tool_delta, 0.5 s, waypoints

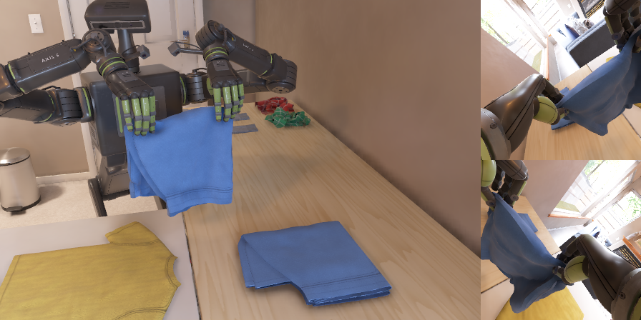R -217 317 888, 14 98 -15, 69 -21 -69, 2, tips 17 33 124, 22 51 126, 2 48 126, -13 47 122, -28 49 109. L -53 318 973, 6 98 -19, -27 19 94, 3, tips 15 -32 124, 22 -49 125, 4 -50 127, -13 -48 122, -28 -49 109. Base. Camera 1423, -1 41 91, 100 2 0

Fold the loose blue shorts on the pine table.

R501500499500500500498t503537482i497477489m503489494r500499500l500501500 L499501499500500500497t505462482i496522489m501513492r500501500l501500500 B479489595
